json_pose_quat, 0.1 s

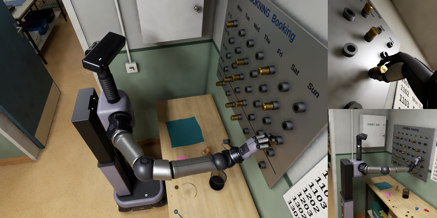R 665 -401 1339, 100 0 -3, 3 -5 100, 19, tips 13 24 106, 21 55 105, 2 56 104, -8 34 56. Base. Camera 278 -757 1994, 2 66 -75, 99 -12 -7
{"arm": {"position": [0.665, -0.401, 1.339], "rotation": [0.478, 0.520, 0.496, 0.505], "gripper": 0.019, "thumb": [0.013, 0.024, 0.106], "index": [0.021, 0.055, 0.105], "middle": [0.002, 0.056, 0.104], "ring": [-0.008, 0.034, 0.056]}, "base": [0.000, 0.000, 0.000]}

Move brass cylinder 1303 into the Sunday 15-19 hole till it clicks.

{"arm": {"position": [0.660, -0.401, 1.338], "rotation": [0.479, 0.519, 0.498, 0.504], "gripper": 0.006, "thumb": [0.014, 0.024, 0.106], "index": [0.021, 0.054, 0.105], "middle": [0.002, 0.055, 0.104], "ring": [-0.008, 0.033, 0.056]}}
